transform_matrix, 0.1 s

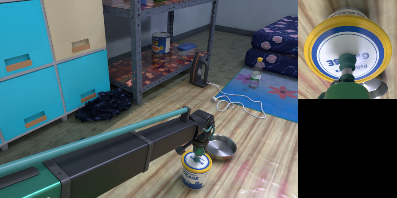R 37 -842 102, 0 -1 -100, 100 -3 0, 0. Camera -254 -231 766, 57 -65 -51, -75 -66 0
matrix: 0.033 0.999 -0.003 0.037 0.999 -0.033 -0.005 -0.842 -0.005 -0.002 -1.000 0.102; gripper: 0.000

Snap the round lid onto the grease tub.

matrix: 0.032 0.999 -0.003 0.037 0.999 -0.032 0.000 -0.841 0.000 -0.003 -1.000 0.100
